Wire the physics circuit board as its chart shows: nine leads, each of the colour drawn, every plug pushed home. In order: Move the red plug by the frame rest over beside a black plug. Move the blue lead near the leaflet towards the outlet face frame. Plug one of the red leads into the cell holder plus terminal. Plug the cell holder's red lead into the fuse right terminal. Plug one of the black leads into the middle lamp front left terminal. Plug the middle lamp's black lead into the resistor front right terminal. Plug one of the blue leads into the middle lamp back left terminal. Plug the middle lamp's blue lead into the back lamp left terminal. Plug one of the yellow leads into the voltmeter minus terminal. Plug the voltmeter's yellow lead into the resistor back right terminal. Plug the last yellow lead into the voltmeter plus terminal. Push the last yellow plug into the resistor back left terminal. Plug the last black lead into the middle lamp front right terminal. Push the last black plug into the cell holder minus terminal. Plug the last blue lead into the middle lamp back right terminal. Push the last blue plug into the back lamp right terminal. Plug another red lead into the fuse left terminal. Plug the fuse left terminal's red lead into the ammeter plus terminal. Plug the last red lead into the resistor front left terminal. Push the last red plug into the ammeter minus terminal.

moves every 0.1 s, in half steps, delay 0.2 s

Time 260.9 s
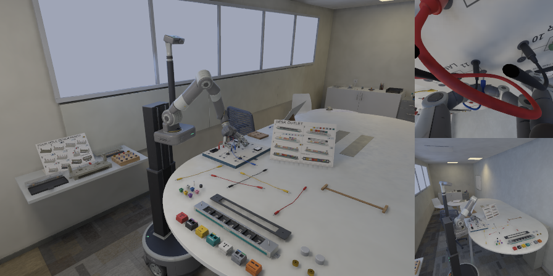C520 R546683689533579448592485535004t500484659i530593677m500511661r470594677e493553668

hold
R500504498
R500506500
hold
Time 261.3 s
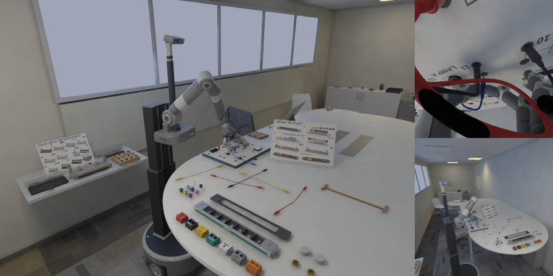C520 R546684688533579448592485535004t500484659i530593677m500511661r470594677e493554668

hold
Rt500510494i500501499m500484491
Rt500508495m500487493
hold
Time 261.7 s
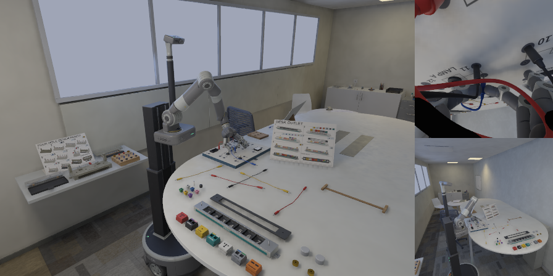C520 R546685688533579448592485535004t500484659i530593677m500511661r470594677e494554668

hold
hold
hold
R502500504
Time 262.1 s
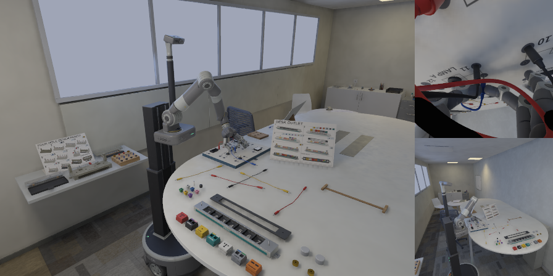C520 R546685688533579448592485535004t500484659i530594676m500511661r470594677e494554668

R503500506
R503502508
R503502508
Rt500509495m500485491
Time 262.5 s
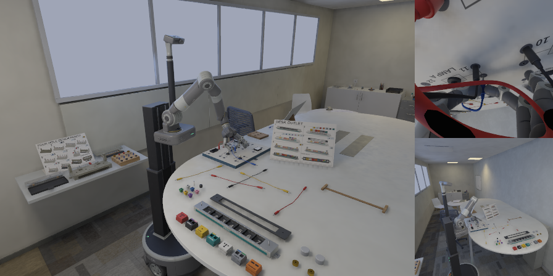C520 R547685688533579448592485535004t500484658i530594676m500511661r470594677e494554668

R502500500t500510494m500483489
Rt500512493m500481488
Rt500513492m500479486
Rt500515491m500476484
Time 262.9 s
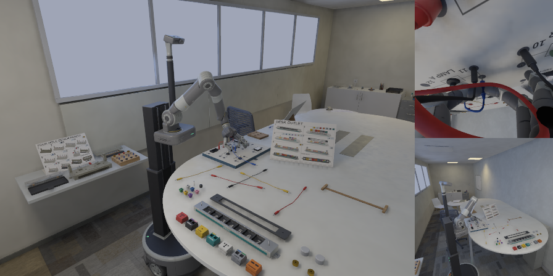C520 R547685690533579448592485535004t500484658i530594676m500511661r470594677e495555669

Rt500516490m500474482
hold
hold
R502502500t500517490
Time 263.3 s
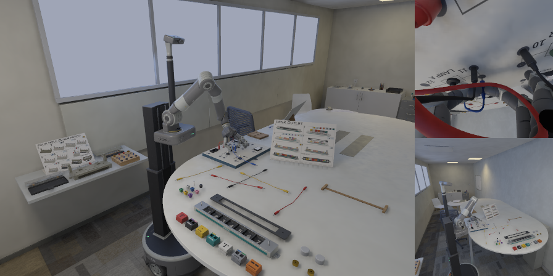C520 R547685690533579448592485535004t500484659i530594676m500511662r470594677e495555669

R504504500
R502506500
R502508500
R502512500
R502514498
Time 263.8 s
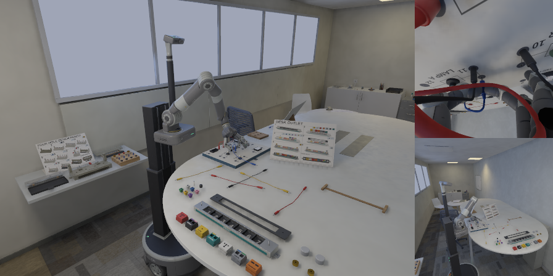C520 R547685690533579448592485535004t500484658i530594676m500511662r470594677e495555669

R502510498
R502508500e507510495
hold
hold
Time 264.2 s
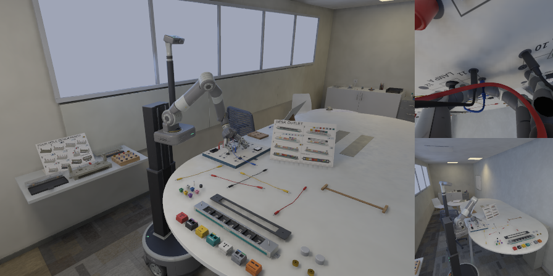C520 R547687689533579448592485535003t500484658i530594676m500511662r470594677e496556669

hold
hold
hold
R502504500t500515491i500503499m500476483r500504498
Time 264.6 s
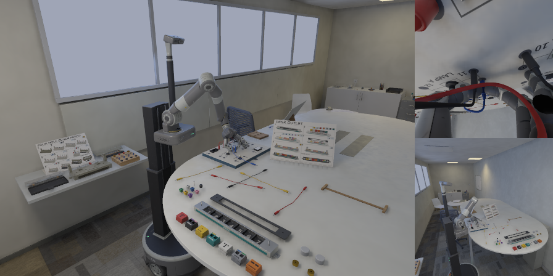C520 R547687690533579448592485535004t500484658i530594676m500511662r470594677e497557669

R502502500504502500500t500507495i500513493m500488491r500515492
R502496498520506506500t500498499i500525485m500502497r500522487e470484473
R502488496537510513500t500494499m500508498r500522486
R503482494547512516500t500494500i500515489m500509498r500516489
R503482492549514516500t500495500i500510492m500508500r500512491
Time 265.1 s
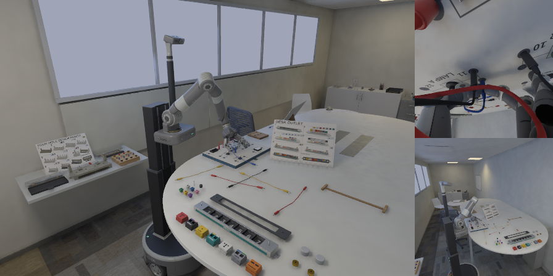C520 R547687690530583452594485532004t500484658i530605671m500511661r470606671e494555666

R505488490551514517500t500498500m500503500
R507496489553514517500i500504497m500500501
R505498488541512514500t500507500i500502499m500496500
R503500492522506506500t500506500m500496500
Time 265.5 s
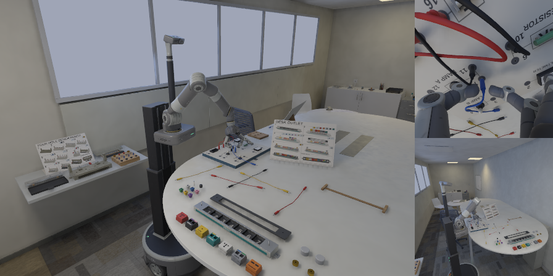C520 R548684689515597483598488517018t500479658i530623658m500520659r470624658e481555647

Rm500495500
Rt500503500m500495500
Rt500498500
Rm500495500
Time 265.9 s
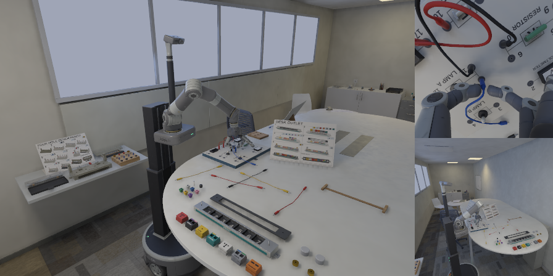C520 R548683688509600501599491510009t500483658i530625657m500516660r470624658e476562636

Rm500495500
Rm500495500
Rt500502499m500498499
Rt500506497i500497503m500494496r500498502
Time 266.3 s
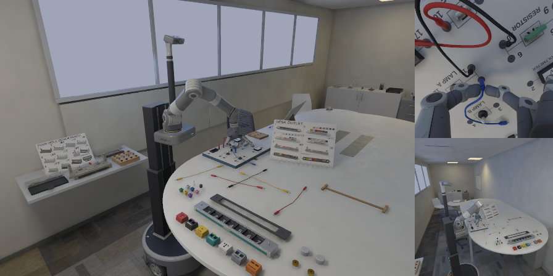C520 R548683688509600501599491510005t500482658i530625657m500511660r470624658e476562636

Rt500510495i500493506m500489493r500494505
Rt500511495i500492507m500486492r500490508
Ri500492506m500486492r500491507
R502502500t500511495i500492506r500492506
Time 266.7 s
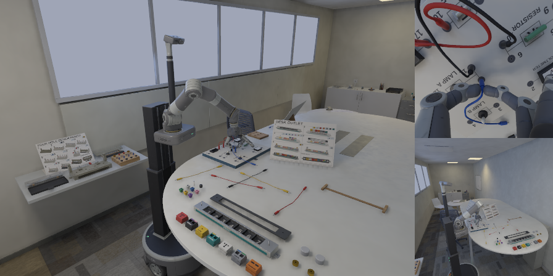C520 R548683688509600501599491510003t500482658i530623659m500509659r470622660e476562636

R502506500i500492506r500492505
R502508500i500492505r500492505
R502512500i500492505r500492505
R502518500r500492505
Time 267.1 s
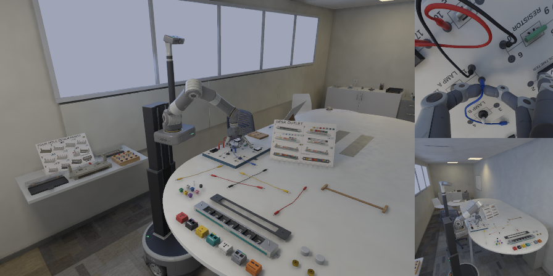C520 R548683688509600501599491510003t500483658i530614666m500509660r470613667e476562636

R500520500t500511494i500493504r500493504
R500522500
R502518500
R500520500i500496502r500497501
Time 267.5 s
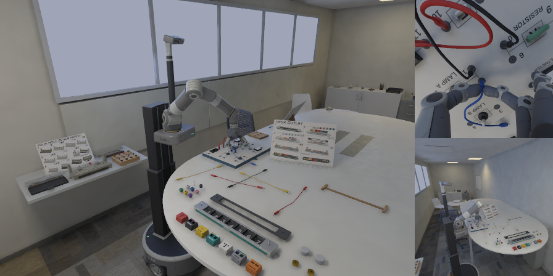C520 R548685688509600501599491510003t500483659i530605672m500509658r470602673e477563636

hold
R502520500
Ri500498501r500497501
hold
hold
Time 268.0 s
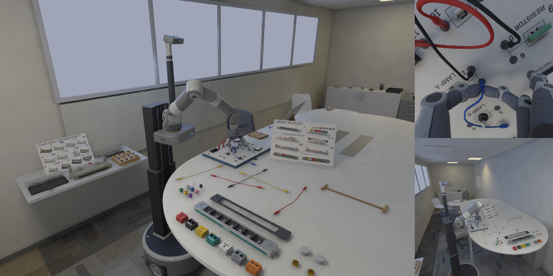C520 R548686688509600501599491510004t500483657i530598675m500509657r470596676e478563636

R500512500t500510496i500501499m500487496r500502499
R500506500t500505498i500512493m500496499r500514493
R500502502t500497500i500521487m500507502r500517491
R500496504t500495500i500522485m500511503r500521487
R499486510t500494501i500515489m500513503r500516489
R499478514t500496500i500509492m500508501r500513490
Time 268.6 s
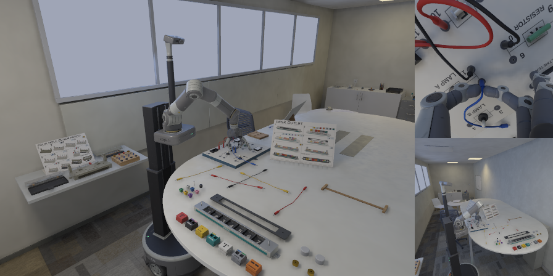C520 R548686688509600501599491510004t500482658i530607670m500510658r470606671e477563636

R496478520m500503500r500508493
R498480526i500503497
R497478534
R494476540r500503497
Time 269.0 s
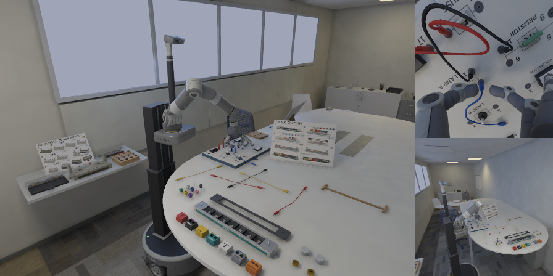C520 R548682691509600501599491510020t500478658i530623658m500521660r470623659e476560638

R496484528r500504496
R499496510
hold
Rr500503497
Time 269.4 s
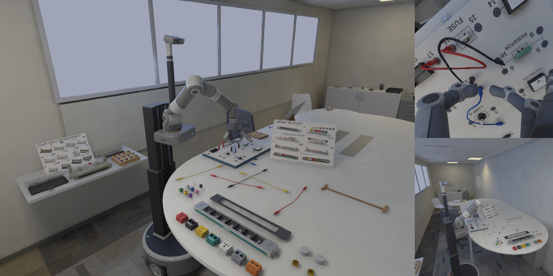C520 R547677699509600501599491510021t500477658i530624657m500521660r470622660e477557642

hold
hold
R500476500
R500448500r500503497
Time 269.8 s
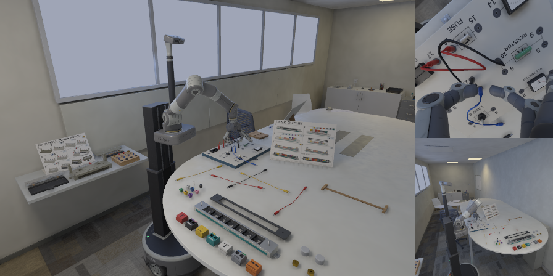C520 R547677699509600501599491510021t500477658i530624657m500521660r470621660e477557642

R498416500
R500394496500502502500
R508394479500504502500r500503497
R516410459498510500500
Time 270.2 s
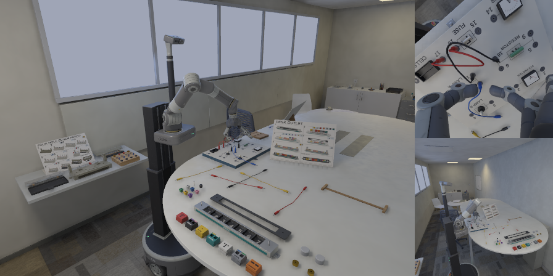C520 R547666698509600501599491510021t500477658i530624657m500521660r470620661e472553643

R519442447498526498500r500503497
R521470446496540498500r500503497
R521488450496548496500r500503497
R518496455497550494500r500503497
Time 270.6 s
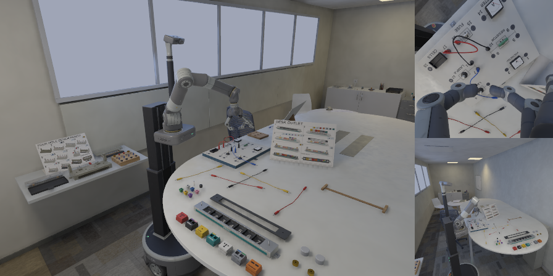C520 R550647691511599499599489500021t500477658i530624657m500521660r470619662e461546645

R516500455497552492500r500503497
R514502459497552490500r500504496
R514504461497552488500
R511508463497550488500r500506495
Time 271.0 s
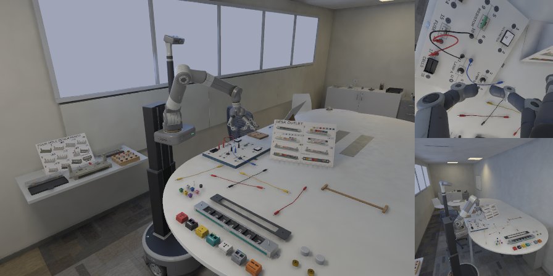C520 R554645680513599492591485462021t500477658i530624657m500521660r470616664e459541651

R511512467497550488500
R511514469497550486500
R511516471499550484500r500505496
R511518471499550484500r500505496
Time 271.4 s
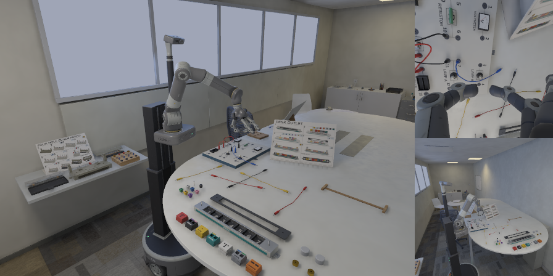C520 R557647671517597484567477430021t500477658i530624657m500521660r470617664e459537659

R509522471500550482500r500505496
R508526473502550480500r500505496
R508528477502550480500
R508530479502548480500
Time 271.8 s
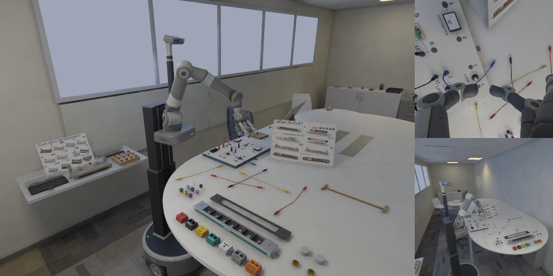C520 R559651664521595476531471410021t500477658i530624657m500521660r470621660e461536664

R508532481502548478500r500502498
R506536480502548478500
R506540480502546478500
R508546483504544476500
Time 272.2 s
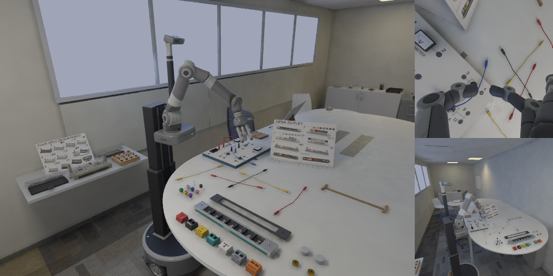C520 R561658659525592469490471405021t500477658i530624657m500521660r470623659e465536668

R508552481504544476500
R506558478504540478500
R506566478501526484500
R508568479501512492500
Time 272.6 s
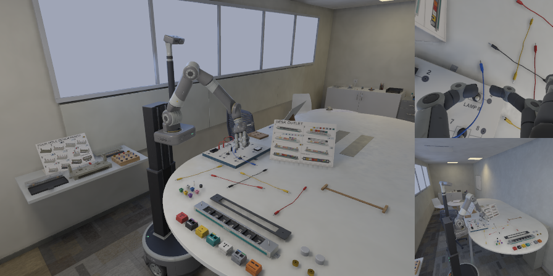C520 R563668654528588463453479414021t500477658i530624657m500521660r470623659e473539670

R505554486
R500534496
R498514502
hold
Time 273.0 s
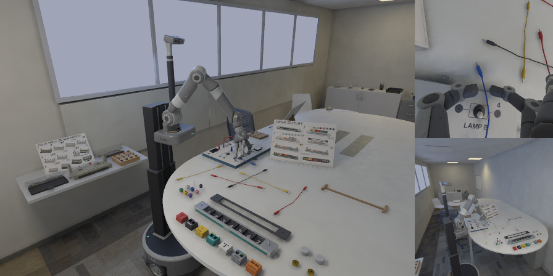C520 R565682650530587460441484421021t500477658i530624657m500521660r470623659e483545668

hold
hold
hold
hold
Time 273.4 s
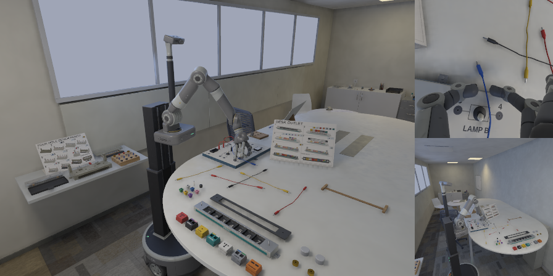C520 R565684650530587460441484421021t500477658i530624657m500521660r470623659e484546668

R509508493
R520516484
R528522478500502500500
R532524477
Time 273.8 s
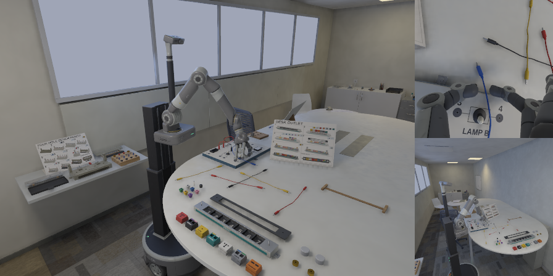C520 R566685649530587460441484421021t500477658i530624657m500521660r470623659e485547668

R530526481500500500500
R524530482
R515530489
R507528495
